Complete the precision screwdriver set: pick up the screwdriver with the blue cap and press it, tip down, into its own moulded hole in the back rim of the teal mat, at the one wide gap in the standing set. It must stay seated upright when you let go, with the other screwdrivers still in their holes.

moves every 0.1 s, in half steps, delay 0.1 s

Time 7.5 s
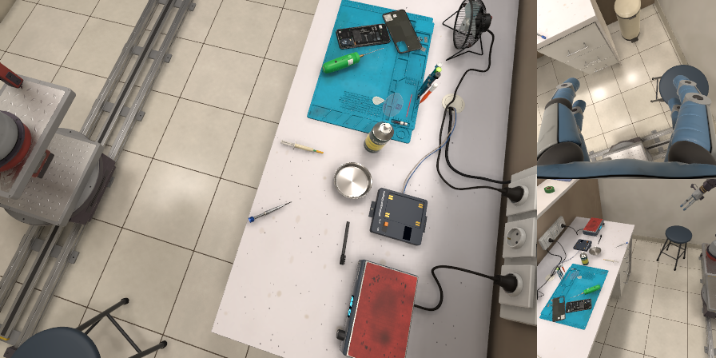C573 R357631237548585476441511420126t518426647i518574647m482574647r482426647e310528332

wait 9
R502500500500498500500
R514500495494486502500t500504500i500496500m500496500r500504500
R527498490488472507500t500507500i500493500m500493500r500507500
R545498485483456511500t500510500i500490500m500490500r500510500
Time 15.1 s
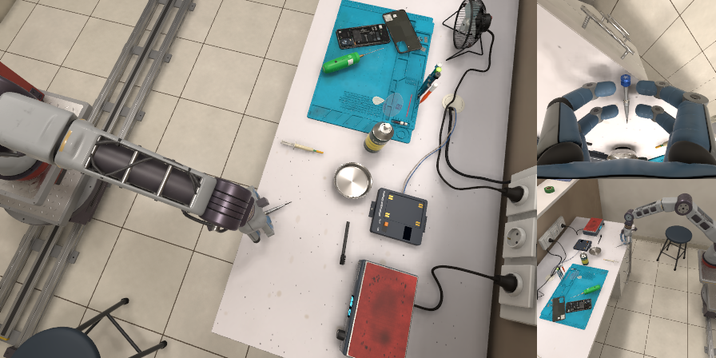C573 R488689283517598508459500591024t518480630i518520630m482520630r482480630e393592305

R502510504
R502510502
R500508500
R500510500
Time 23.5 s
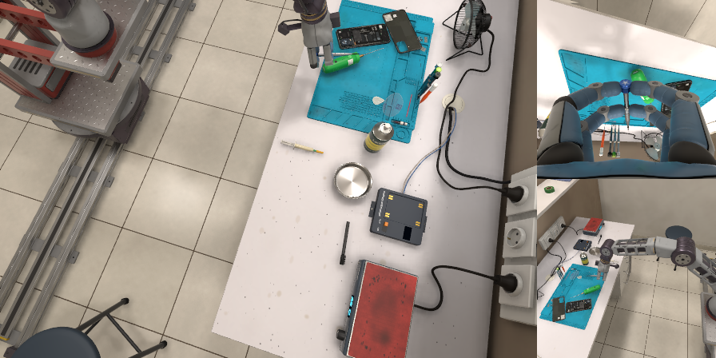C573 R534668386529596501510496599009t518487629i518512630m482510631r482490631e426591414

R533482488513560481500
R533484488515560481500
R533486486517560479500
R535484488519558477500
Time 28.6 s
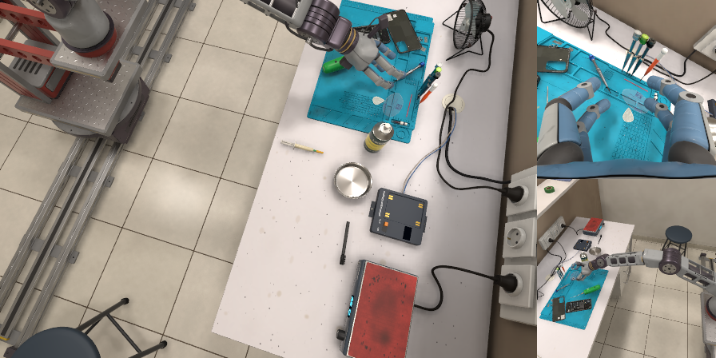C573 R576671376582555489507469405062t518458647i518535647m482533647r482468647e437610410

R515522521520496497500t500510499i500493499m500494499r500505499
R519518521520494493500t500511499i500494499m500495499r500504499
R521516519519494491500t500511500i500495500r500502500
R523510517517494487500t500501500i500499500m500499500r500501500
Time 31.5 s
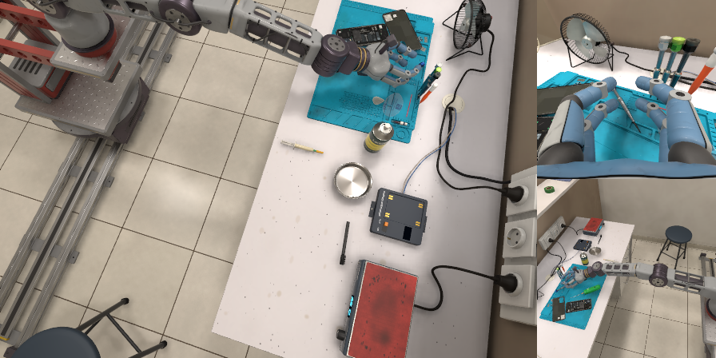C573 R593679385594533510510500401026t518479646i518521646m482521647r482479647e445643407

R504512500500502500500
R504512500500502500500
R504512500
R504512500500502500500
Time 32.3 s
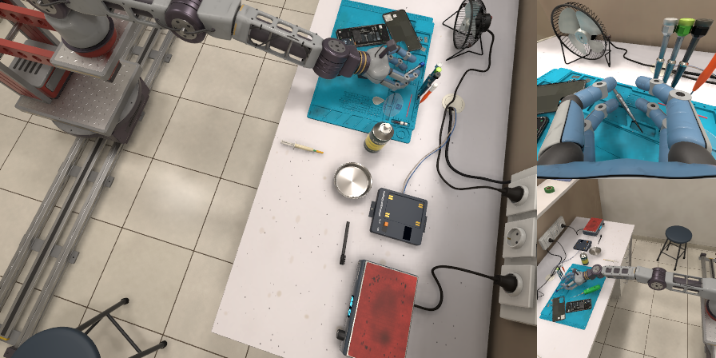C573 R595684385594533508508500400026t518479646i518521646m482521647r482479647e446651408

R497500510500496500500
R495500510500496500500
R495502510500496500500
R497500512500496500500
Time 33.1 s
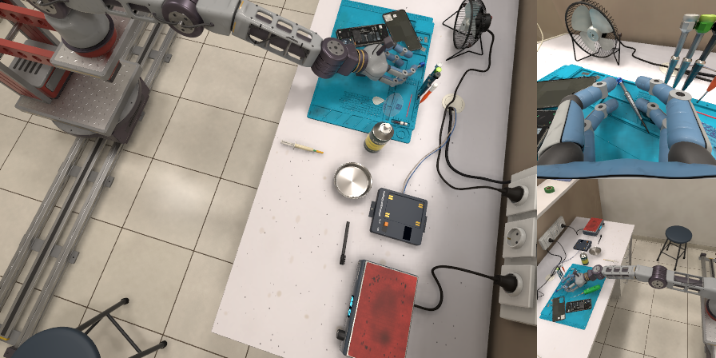C573 R593684389594533513514500401026t518479646i518521646m482521647r482479647e446646408

R497498510500496500500
R499500508
R498500504500498500500
hold
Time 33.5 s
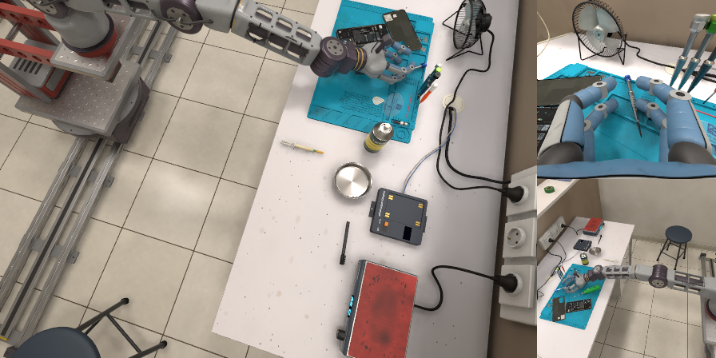C573 R593684392593533516516500401026t518479646i518521646m482521647r482479647e446643409

hold
hold
hold
R498500498t500502500i500498500m500496500r500503500
R496502496t500504500i500496500m500495500r500505500
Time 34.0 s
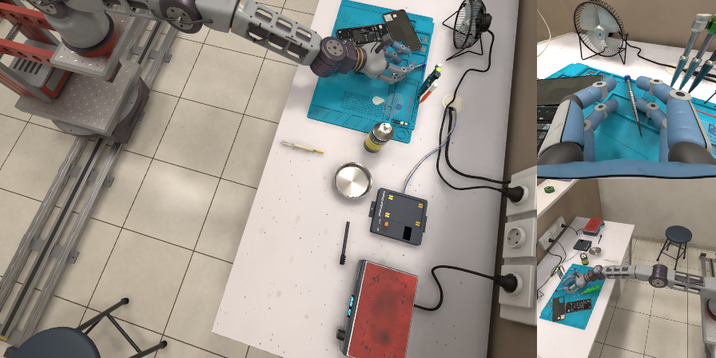C573 R592684392593533516517500401026t518479646i518521646m482521647r482479647e446643409

R496502494500498500500t500504500i500496500m500494500
R496504494500496500500t500504500i500496500r500504500
R498506492500496500500i500497499m500496499r500504499
R500504492500496500500t500505498i500492497m500491496r500509497
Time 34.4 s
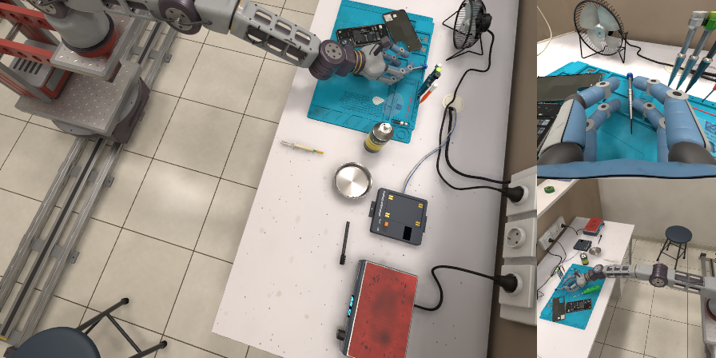C573 R591685391593533518519500402017t518484646i518516646m482515647r482484647e445642408

R501504492t500509497i500487496m500486495r500513495
R502502494500498500500t500500501i500502501m500502501r500499501
R500504496500498500500t500497502i500504503r500494503
Rm500509503r500493503
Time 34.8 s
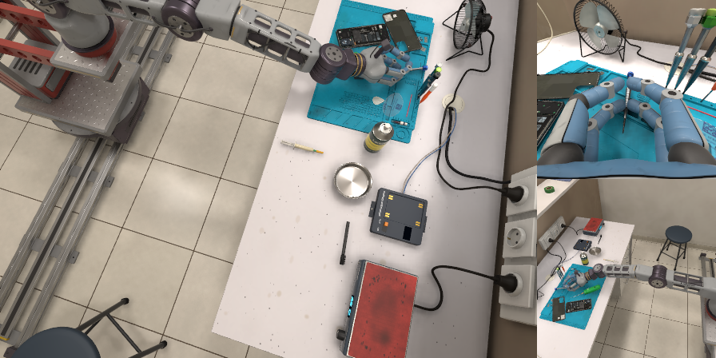C573 R592686389592533520521500402009t518487646i518512646m482511646r482488646e445648406

R500498502i500502501m500504501
hold
Rr500499500
Rr500501500
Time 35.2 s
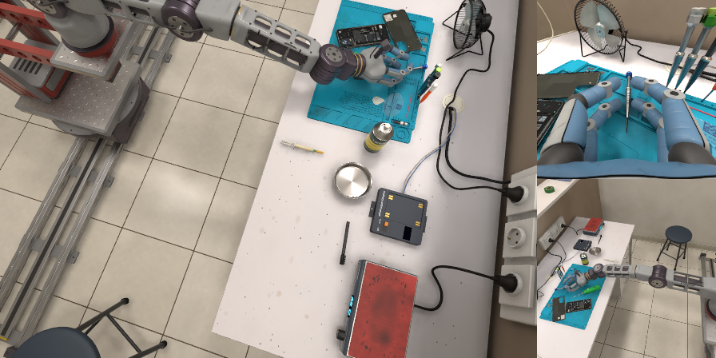C573 R592686390593533520521500402013t518485647i518514647m482515647r482485647e445647406

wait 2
R502500500t500504500i500497500m500496500r500504500
R504500500t500505500i500495500m500495500r500506500
Rt500505500m500495500r500506500
Rt500505500i500495500m500495500r500506499
Rt500505500i500495500m500497500r500504499
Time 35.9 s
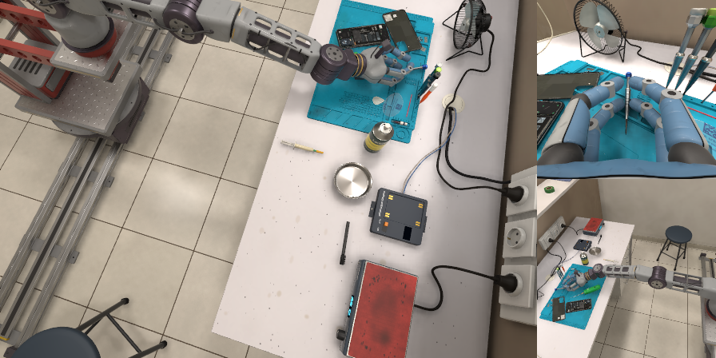C573 R592685390593532520521500402004t518490647i518510647m482511647r482490647e445649406

Rt500505500i500495500m500500499r500501499
Rt500502498i500497498m500494497r500506497
Rt500506496i500490494m500487494r500513494
Rt500502498i500496497m500493498r500507498
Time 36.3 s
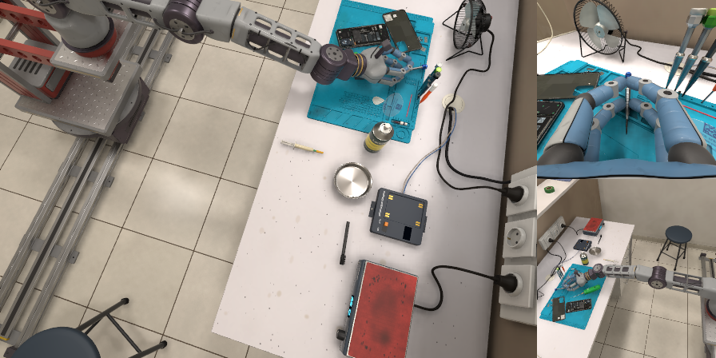C573 R592685390593532520521500402000t518494646i518507647m482511647r482491647e445649406

Rr500506498
hold
R500496500i500497499
R500492500
R498486500
R496484500
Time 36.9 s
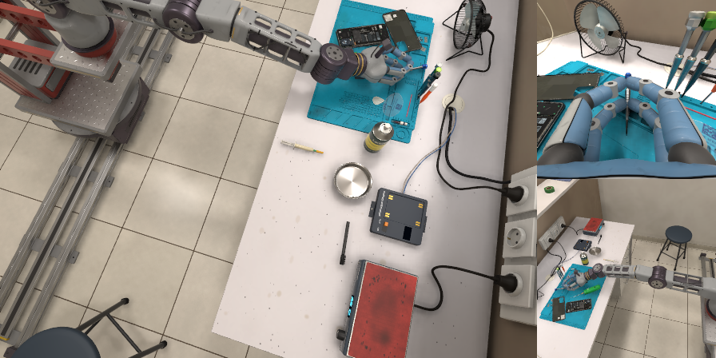C573 R592685390593532520521500402000t518494646i518507646m482508646r482494646e445649406

R492476500i500496499
R490474499m500498499
R486470497m500498499r500502499
R482474497
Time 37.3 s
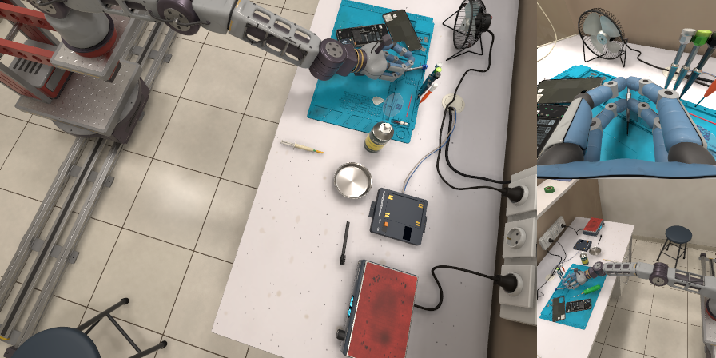C573 R590680389593532520521500402000t518494646i518507646m482507646r482495646e444638406

R488482499
R496496500
hold
hold
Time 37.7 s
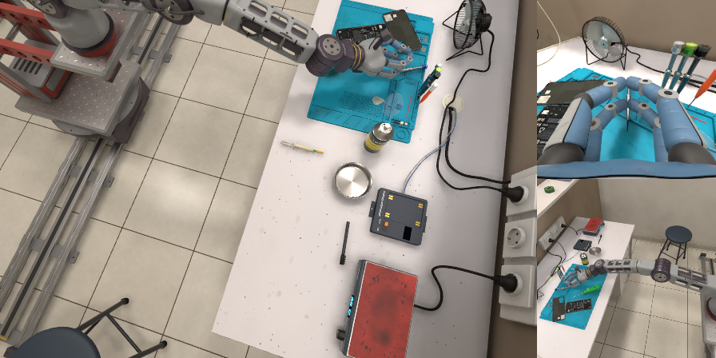C573 R588677389593533520521500402000t518494646i518507646m482508646r482494646e443633406

hold
R506504502500504504500i500497498
R514510503502510506500t500499499i500500499m500500499r500499499
R518514505503512510500t500494500i500505500m500505500r500493500
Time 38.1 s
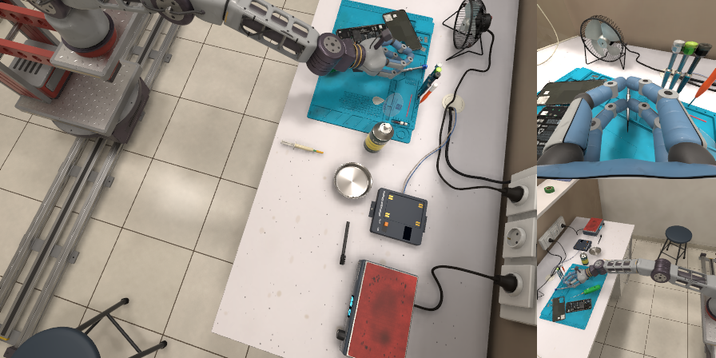C573 R590678390592534517518501402000t518493646i518507646m482508646r482494646e444635407

R518516501501514510500t500491501i500508501m500509501r500490501
R516518501501516510500i500508501m500508501r500491501
R514516503501516510500
R510514499501514510500
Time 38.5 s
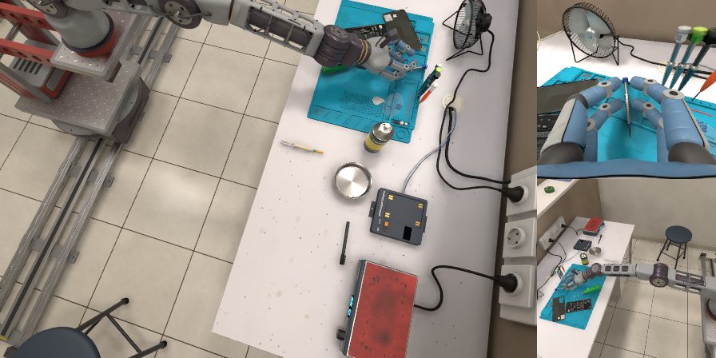C573 R593681390591541507507503400014t518485647i518515647m482516647r482485646e446641411

R506510500500512506500m500499500
R502508500m500499500
hold
R500500500500500502500r500501500
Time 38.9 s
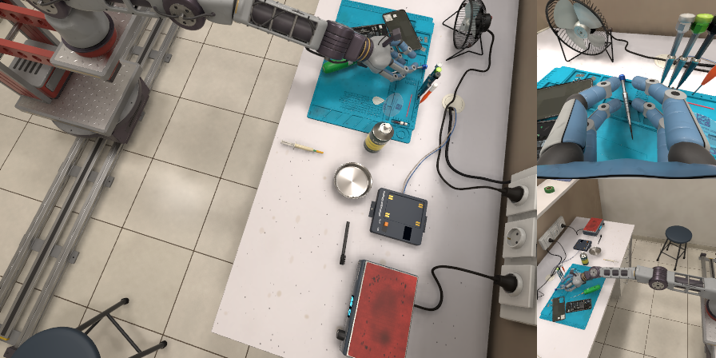C573 R594683389590543503502503400015t518484647i518515647m482515647r482484646e447643412

hold
R500500500
hold
R500504500
R500508500
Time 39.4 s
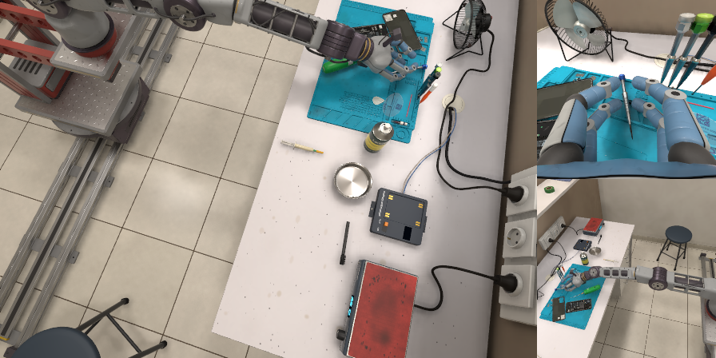C573 R594682389590544503502503400015t518484647i518515647m482515647r482485646e447644412

R500512500
R500510500
R500508500
R500506500
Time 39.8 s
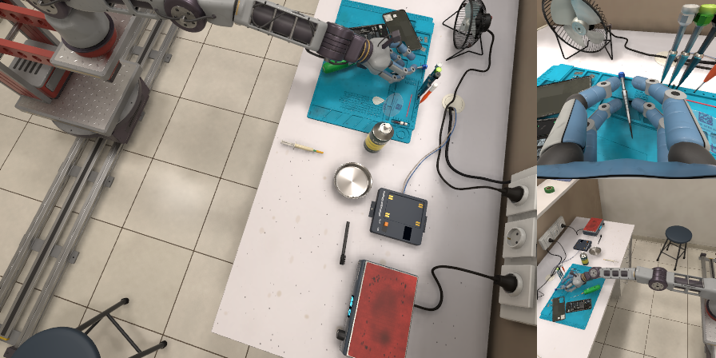C573 R594684389590544503502503400015t518484647i518515647m482515647r482485646e447645412

R500506500
R500506500
R500506500
hold
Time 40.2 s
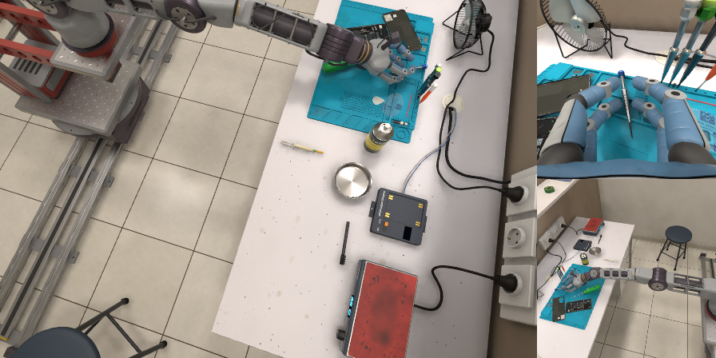C573 R594685389590544503502503400015t518484647i518515647m482515646r482485646e447646412

R500500500m500501500
hold
hold
hold
